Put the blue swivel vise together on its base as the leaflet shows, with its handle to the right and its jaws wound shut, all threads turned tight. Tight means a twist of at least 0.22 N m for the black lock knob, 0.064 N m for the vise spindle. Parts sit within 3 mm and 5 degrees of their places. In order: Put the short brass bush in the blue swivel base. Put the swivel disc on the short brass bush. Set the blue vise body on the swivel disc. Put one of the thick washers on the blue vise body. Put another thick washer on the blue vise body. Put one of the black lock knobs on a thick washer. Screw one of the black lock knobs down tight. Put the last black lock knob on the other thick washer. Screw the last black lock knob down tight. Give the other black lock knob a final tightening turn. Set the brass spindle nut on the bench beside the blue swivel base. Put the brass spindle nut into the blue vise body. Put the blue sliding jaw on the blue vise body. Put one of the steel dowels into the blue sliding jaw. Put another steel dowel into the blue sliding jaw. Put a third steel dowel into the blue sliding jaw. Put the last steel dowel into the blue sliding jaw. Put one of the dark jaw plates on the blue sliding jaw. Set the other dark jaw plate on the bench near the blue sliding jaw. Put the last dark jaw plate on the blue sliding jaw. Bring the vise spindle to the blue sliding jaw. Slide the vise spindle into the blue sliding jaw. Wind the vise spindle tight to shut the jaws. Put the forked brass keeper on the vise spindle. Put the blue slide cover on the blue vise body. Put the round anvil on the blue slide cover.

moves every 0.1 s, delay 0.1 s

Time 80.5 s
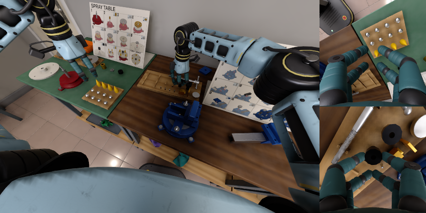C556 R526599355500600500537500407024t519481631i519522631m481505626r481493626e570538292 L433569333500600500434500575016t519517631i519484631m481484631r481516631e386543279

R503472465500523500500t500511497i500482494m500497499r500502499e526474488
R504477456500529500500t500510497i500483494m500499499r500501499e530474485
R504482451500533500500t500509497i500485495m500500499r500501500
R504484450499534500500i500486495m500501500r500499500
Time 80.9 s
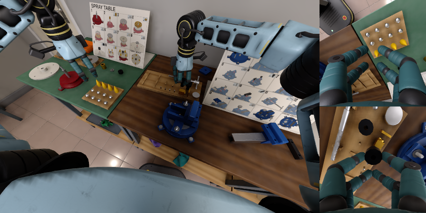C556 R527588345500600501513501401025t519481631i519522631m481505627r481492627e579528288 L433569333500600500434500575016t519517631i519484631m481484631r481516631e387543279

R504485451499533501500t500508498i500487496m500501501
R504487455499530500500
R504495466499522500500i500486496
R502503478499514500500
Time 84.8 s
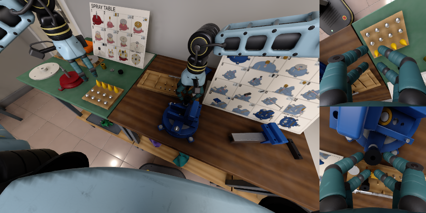C556 R533590326501600500400501506033t518476631i519526631m481509628r481488628e589515278 L433569333500600500434500575016t519517631i519484631m481484631r481516631e386543280

R497499500500476500500t500501500m500511502r500491502
R492499499500446501500m500510503r500492502
R490499498500436501500m500507502r500494502
R490499495500434501500m500504501r500496501
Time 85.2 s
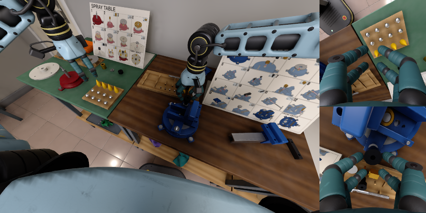C556 R533590326501600500400501498032t518476631i519524631m481519630r481480630e589516278 L433569333500600500434500575016t519517631i519484631m481484631r481516631e386543280

R491499493500433500500t500505500i500495500m500498501r500502501
R492499491500433500500t500507498i500489497m500490497r500510497e502509504
R495498491500441501500t500504500i500496500m500497500r500503500
R499499496500480501500t500507497i500488496m500490496r500510496
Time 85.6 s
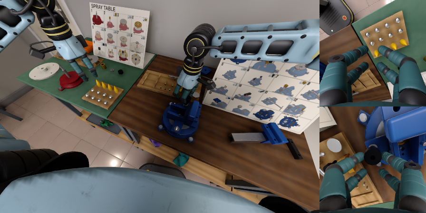C556 R529590324500600500434501425028t518478631i519522631m481519631r481480631e590520280 L433569333500600500434500575016t519517631i519484631m481484631r481516631e386543280

R503499502500524500500t500515494i500478491m500482492r500518492
R506499506500554500500t500518493i500474488m500479490r500522490
R509499505500565500500t500515495i500477490m500487494r500514494
R510499504500567500500t500512496i500480492m500496498r500505498e497487494
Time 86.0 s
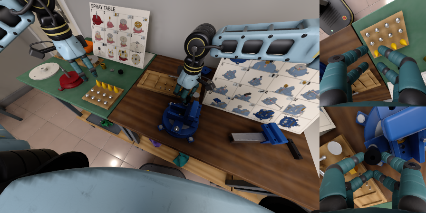C556 R530590325500600500422500437024t518480630i519520631m481506626r481494626e590520280 L433569333500600500434500575016t519517631i519484631m481484631r481516631e386543280

R511499502500567500500t500508497i500486495m500498499r500502499
R511499500500566500500t500503500i500495499m500499500r500501500
R511499498500559500500t500499500i500501500m500501500r500499500
R504499498500520500500t500497500i500503500m500503500r500497500
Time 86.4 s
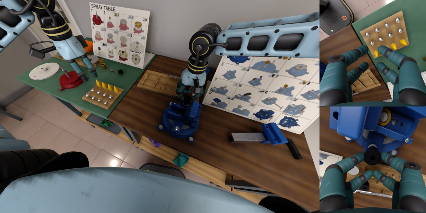C556 R533590326500600500400500506025t518479630i519521631m481507626r481493626e590515278 L433569333500600500434500575016t519517631i519484631m481484631r481516631e386543280

R497499499500476500500
R492500499500446500500
R491500498500436500500m500507502r500493502
R490500496500434500500t500501500m500508502r500492502
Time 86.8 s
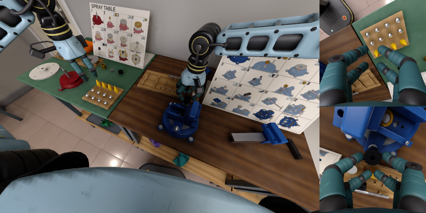C556 R532590325500600500401500488031t518476630i519523631m481509626r481491626e590516278 L433569333500600500434500575016t519517631i519484631m481484631r481516631e386543280

R491499494501433500500t500503501i500496501m500509505r500491505
R492499492501433500500i500496501e501509504
R495500492500441500500t500499501i500499500m500505503r500495503
R499500496500480500500t500508497i500485495m500488496r500512496
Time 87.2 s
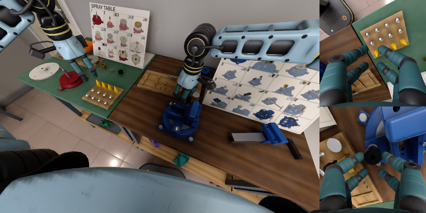C556 R529590324500600500442500418028t518478631i519522632m481518631r481482631e591520280 L433569333500600500434500575016t519517631i519484631m481484631r481516631e386543280

R503500502500524500500t500518492i500473487m500475488r500526487
R507500506500554500500i500473487m500475487r500526487
R509499505500565500500t500517494i500475489m500485493r500515493
R511499504500567500500t500514495i500478491m500492497r500508497e497487494
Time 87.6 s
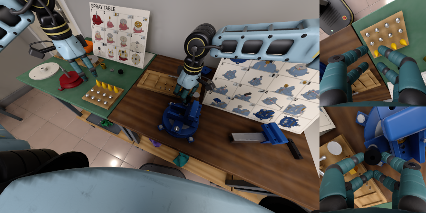C556 R530590325500600500422500437024t518480630i519520631m481506626r481495626e590520280 L433568333500600500434500575016t519517631i519484631m481484631r481516631e386543280

R511498502501567500500t500510497i500484494m500495498r500505498
R512499499501566500500t500503499i500495498m500498499r500502499
R511499498500559500500t500499500i500501500m500501499r500499499
R504499498500520500500t500497500i500503500m500503500r500497500
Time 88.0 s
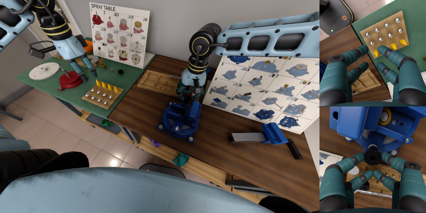C556 R533590326500600501401500515026t518479630i519521631m481507627r481494627e590515278 L433568333500600500434500575016t519517631i519484631m481484631r481516631e386543280

R497499500500476500500
R491500499500446500500m500501500
R490500498500436500500t500501500i500499500m500504501r500496501
R490500496500433500500i500499500m500505501r500495501
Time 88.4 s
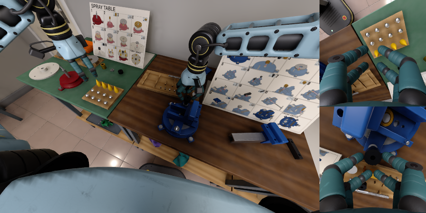C556 R532590326500600500401500488031t518476630i519524631m481509626r481491627e590516278 L433568333500600500434500575016t519517631i519484631m481484631r481516631e386543280

R491499494500433500500t501503501i500495500m500510504r500490504
R493499492500433500500t501500500i500497499m500505503r500495503e502509504
R495499491500441500500t501510497i500482494m500488497r500512497
R499500496500480500500t500520492i500469485m500472486r500528486
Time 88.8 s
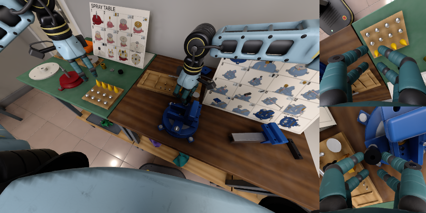C556 R529590324500600500435500424028t519478631i519522631m481516629r481484629e591521280 L433568333500600500434500575016t519517631i519484631m481484631r481516631e386543280

R503500502500524500500t500522491i500466483m500470483r500530483
R507500506500554500500i500469485m500480489r500520489
R510500505500565500500t500517494i500474489m500485493r500515493
R511499504501567500500t500514495i500477491m500489495r500511495
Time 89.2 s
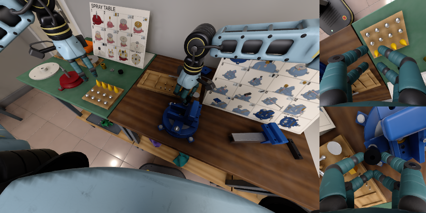C556 R530590325500600500422500437024t519479630i519520630m481505626r481495626e590520280 L433568333500600500434500575016t519517631i519484631m481484631r481516631e387543280

R511499502501567500500t500510497i500484494m500492496r500508496e497486493
R512500499500567500500t500503499i500494498m500497498r500503498
R511500498500559500500t500499500i500501500m500501499r500499499
R504500498500520500500t500497500i500503500m500503500r500497500
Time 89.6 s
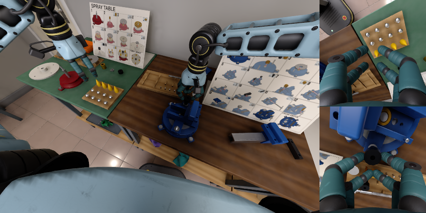C556 R533590326500600500401500516026t519479630i519521631m481506627r481494627e590516278 L433568333500600500434500575016t519517631i519484631m481484631r481516631e387543280

R497499499500476500500
R492500499500446500500
R490500498500435500500t500501500
R490500496500433500500t500502500i500499500m500504500r500496500
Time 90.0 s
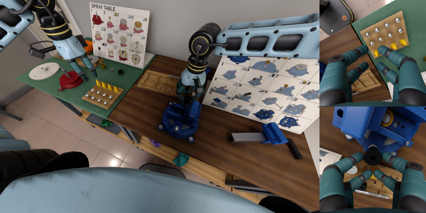C556 R532590325500600500401500488031t519476630i519524631m481509627r481492627e590516278 L433568333500600500434500575016t519517631i519484631m481484631r481516631e386543280

R491499494500433500500t500503501i500496500m500510504r500489504
R493499492501434500500t500498501r500490504e502509504
R494499492501442501500t500498501i500499500m500506503r500494503e502507503
R498500496500480500500t500507498i500489497m500490497r500510497
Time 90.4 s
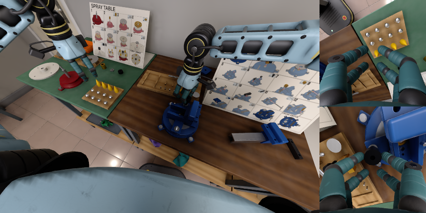C556 R529590324500600500442500418029t519477631i519522631m481517630r481483630e591521280 L433568333500600500434500575016t519517631i519484631m481484631r481516631e386543280

R504500502500524500500t500516494i500477490m500477489r500524489
R507500506500554500500t500521491i500470485m500470484r500530484
R509499506500564500500t500517493i500474488m500482490r500519490
R511499504500566500500t500515495i500476490m500487494r500513494
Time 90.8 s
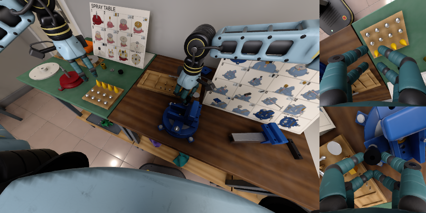C556 R530590325500600500422500437024t518480630i519520630m481505626r481495626e591520280 L433569333500600500434500575016t519517631i519484631m481484631r481516631e387543280

R512499501501567500500t500510497i500483494m500492496r500509496e498486493
R512499499500567500500t500504500i500494499m500497499r500503499e498485492
R511499497500559500500t500499500i500501500m500501500r500499500
R504499498500520500500t500497500i500503500m500503500r500497500
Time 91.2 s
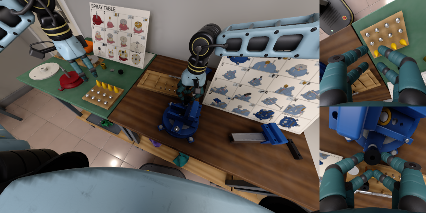C556 R533590326500600500401500515026t518479630i519521631m481506627r481494627e590516278 L433569333500600500434500575016t519517631i519484631m481484631r481516631e387543280

R497500499500476500500
R492500500500446500500
R490500499500436500500t500501500i500499500m500505501r500494501
R490499496501434500500t500502500m500508502r500491502
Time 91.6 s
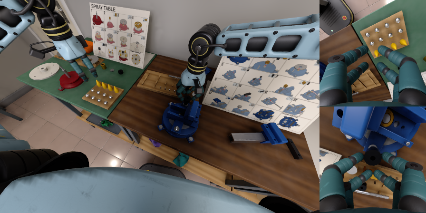C556 R532590326500600500401500488031t518476630i519523631m481509627r481492627e590517278 L433569333500600500434500575016t519517631i519484631m481484631r481516631e386543280

R491499493500433500500m500508502r500491502
R493500491500433500500t500500501m500508502r500492502
R494500491500437500500
R497500493500457500500
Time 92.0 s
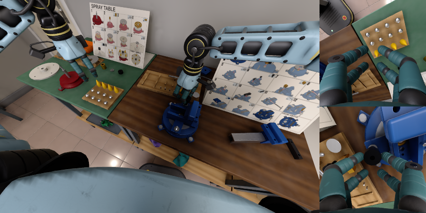C556 R529590324500600500443500418029t518477631i519523631m481517629r481482629e591521281 L433569333500600500434500575016t519517631i519484631m481484631r481516631e386543280

R499500496500479500500
hold
Rt500501499
R501499499
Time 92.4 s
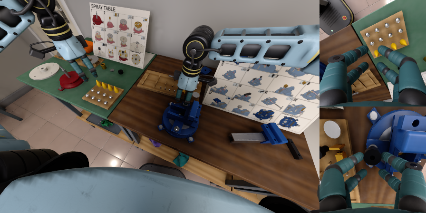C556 R528591322500600500468500405030t518477631i519523631m481519630r481481630e592523281 L433569333500600500434500575016t519517631i519484631m481484631r481516631e386543280

R501499500500504501500t500502500i500496500m500500501r500500501e498497499
R502499502501523501500t500510498i500486496m500488497r500512497
R505499505501545500500t500519493i500471487m500474489r500527488
R507499506500561500500t500526487i500462478m500466480r500535479
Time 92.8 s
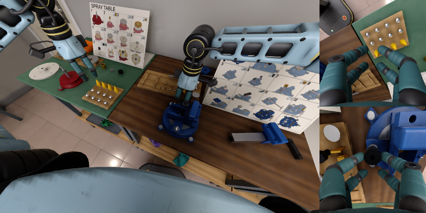C556 R528590323500600500453500412026t518479631i519521631m481515629r481485629e591522281 L433568333500600500434500575016t519517631i519484631m481484631r481516631e386543280

R509499506500566500500t501522490i500468483m500478487r500522487
R511499504500567500500t501520492i500470486m500486493r500514493
R511499501500566500500t500514496i500479492m500491496r500509496
R512499499500566500500t500505499i500492498m500497499r500503499e497485492
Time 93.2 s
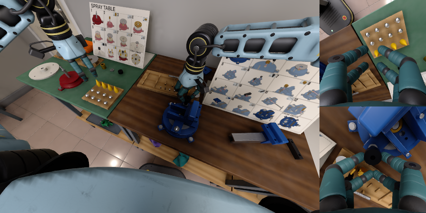C556 R531590325500600500403500475024t519480630i519520630m481506626r481495626e590519279 L433568333500600500434500575016t519517631i519484631m481484631r481516631e386543280

R510499497500559500500t499499500i500501500m500501500r500499500e497485492
R504499498500520499500t500497500i500503500m500502500r500498500
R497499499500476499500r500498499
R492499500500446500500m500501499
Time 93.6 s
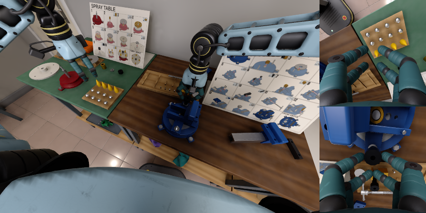C556 R534590325500600500404500529028t518478630i519523631m481508626r481493626e590514277 L433568333500600500434500575016t519517631i519484631m481484631r481516631e386543280

R490499499500436500500
R490499496500434501500t500502500i500499500m500504501r500496501
R491499493500433501500t500503501i500496501m500511506r500489506
R493499492500433501500
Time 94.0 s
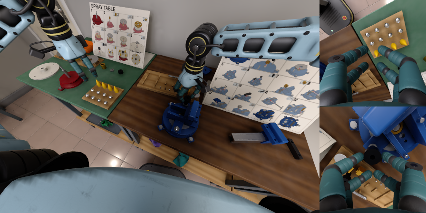C556 R530590325500600500414500449030t518477630i519523631m481510626r481491626e590519280 L433569333500600500434500575016t519517631i519484631m481484631r481516631e386543280

R495499492501441500500t500501500i500497499m500504503r500495503
R499499496501480500500t500509497i500486495m500489496r500511496
R503500502500524500500t500515494i500476489m500477490r500522490e497494498
R507499506500554500500t500513495i500479491m500481491r500518492
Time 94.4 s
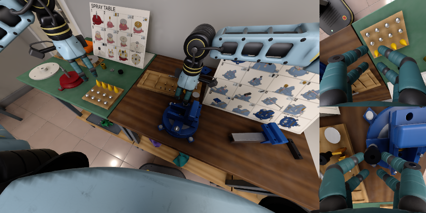C556 R528590323500600501450500413026t518479631i519521631m481512629r481488629e592522281 L433568333500600500434500575016t519517631i519484631m481484631r481516631e386543280

R509499506500565500500t501513496i500480493m500489496r500510496
R511499504500567500500t501510497i500483494m500495498r500505498
R511499502500567500500t500507498i500488496m500497499r500503499
R512499499500567500500t500502499i500496499m500499499r500501499
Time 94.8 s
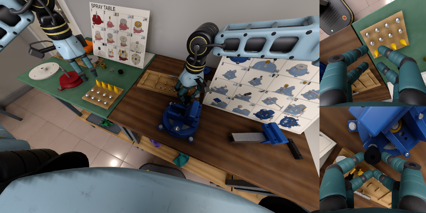C556 R531590326500600500403500474025t519480630i519521631m481506627r481494627e590518279 L433568333500600500434500575016t519517631i519484631m481484631r481516631e387543280

R511499498500559500500t499499500i500501500m500501500r500499500
R504499498500520500500t500497500i500503500m500503500r500497500
R497499499500476500500
R492500500500446500500t500498500e498509507
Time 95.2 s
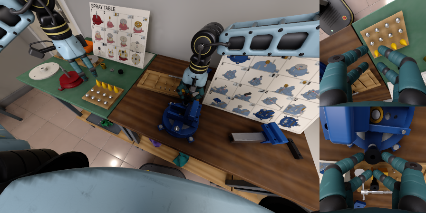C556 R534590326500600500403500525030t518477630i519523631m481508627r481492627e590515277 L433568333500600500434500575016t519517631i519484631m481484631r481516631e386543280

R490500498500435500500t500501500i500501500
R490499496501433500500t500501500i500499500m500510502r500491502
R491499493501433500500t500504501i500496500m500510504r500490504
R493500492500434500500
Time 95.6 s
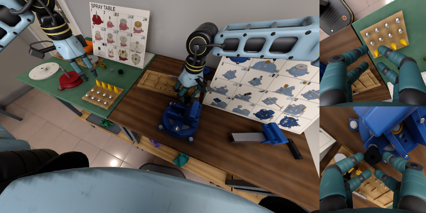C556 R530590325500600501414500448030t518477630i519524631m481513628r481487628e590518279 L433568333500600500434500575016t519517631i519484631m481484631r481516631e387543280

R495500492500441500500t501500500i500499500m500503502r500496502
R498500496500480500500t500508497i500486495m500487495r500513496
R503500502500524500500t500516493i500474489m500474488r500525489
R507500505500554500500t500517493i500472488m500474487r500525488e496490497
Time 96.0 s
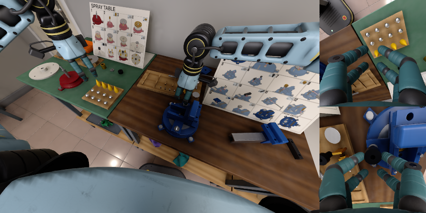C556 R528590323500600500450500413026t518479631i519521631m481513629r481487629e591522281 L433568333500600500434500575016t519517631i519484631m481484631r481516631e386543280

R509499506500565500500i500475490m500484493r500516493e496487495
R510499504500567500500t500513496i500479492m500491496r500509496
R511499502501567500500t500509498i500485495m500495498r500506498
R512499500501566500500t500503499i500495499m500498499r500502499
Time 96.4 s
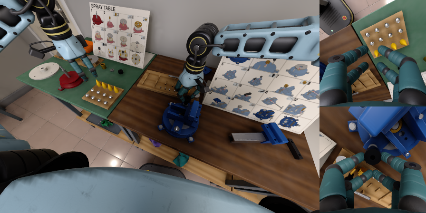C556 R531590326500600500403500475024t518480630i519520630m481505627r481494627e590518279 L433568333500600500434500575016t519517631i519484631m481484631r481516631e386543280

R510499498500559500500t500499500i500501500m500501500r500499500
R504499499500520500500t500497500i500503500m500503500r500497500
R497499499500476500500
R492500499500446500500
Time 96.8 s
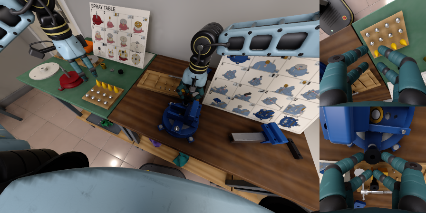C556 R534590326500600501403500525029t518477630i519523631m481507627r481492627e590515277 L433568333500600500434500575016t519517631i519484631m481484631r481516631e386543280

R490500498500436500500t500501500
R490500496500434500500t500502500i500499500m500502500r500498500
R491499494500433500500t500504501i500496501m500511505r500490504e500510506
R493500491500433500500t500499501m500510505e502509504
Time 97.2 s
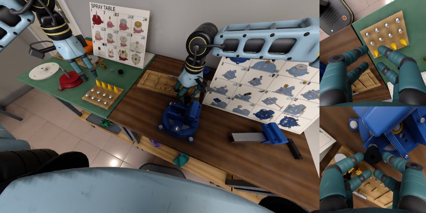C556 R530590325500600500414500449030t518477631i519523631m481509627r481490627e591519280 L433568333500600500434500575016t519517631i519484631m481484631r481516631e386543280

R495500491500441500500t501500500i500499500m500506503r500495503e503508503
R499500496500480500500t500507497i500489496m500490497r500510497e501503501
R503500503500524500500t500515494i500480491m500479490r500521491
R506499506500554501500i500479491m500479490r500521490
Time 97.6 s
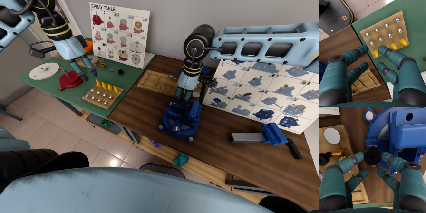C556 R529590323500600500450500413027t518478630i519521631m481512630r481487630e591522281 L433569333500600500434500575016t519517631i519484631m481484631r481516631e386543280

R509499506501565500500t500513496i500480492m500487494r500513494
R510499504501567500500t500511497i500483494m500493497r500507497
R511499502500567500500t500508498i500487496m500495498r500505498
R512499500500566500500t500503499i500496499m500498499r500502499e498486492
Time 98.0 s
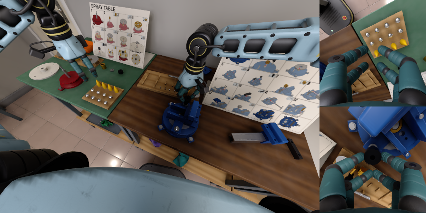C556 R531590325500600501407500464025t518479630i519521631m481506627r481494627e591519279 L433569333500600500434500575016t519517631i519484631m481484631r481516631e386543280

R511499498500559500500t500499500i500501500m500501500r500499500
R504499498500520500500t500497500i500503500m500503500r500497500
R496499499500476500500
R492499500500446500500
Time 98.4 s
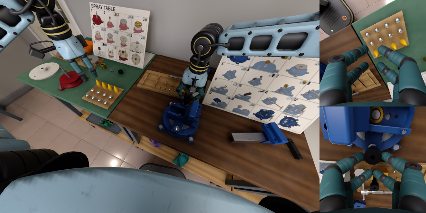C556 R534590326500600501403500525030t518477630i519523631m481508627r481492627e590515277 L433568333500600500434500575016t519517631i519484631m481484631r481516631e386543280

R490500498500436500500i500499500m500507501r500493501
R491500496500434500500t500501500i500499500m500511502r500489502
R491500493500433500500t500503501i500496501m500510504r500491504
R493500491500433500500i500496500m500506503
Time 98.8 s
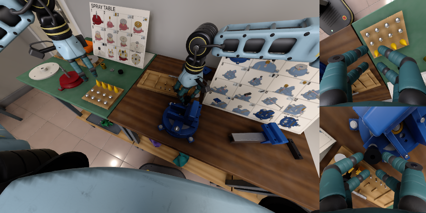C556 R530590325500600500414500449031t518476630i519523631m481515628r481485628e591519280 L433568333500600500434500575016t519517631i519484631m481484631r481516631e386543280

R495500492500441500500t500504501e502508503
R499500497500480500500t500504498i500492497m500494498r500506498
R503500502500524500500t500513494i500478491m500480491r500520491
R506499505500554500500t500518492i500471486m500473487r500527486
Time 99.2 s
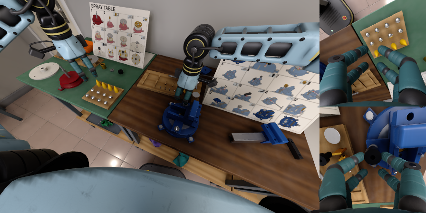C556 R528590323500600500450500413026t518479631i519521631m481516630r481484630e591522281 L433568333500600500434500575016t519517631i519484631m481484631r481516631e386543280

R509499506501565500500t500515494i500475489m500482491r500518491
R511498504501567500500t501515495i500476490m500490496r500510496
R511498502501567500500t500511497i500482494m500494498r500506498e498486493
R512499500500566500500t500504499i500494498m500498499r500502499e498485492
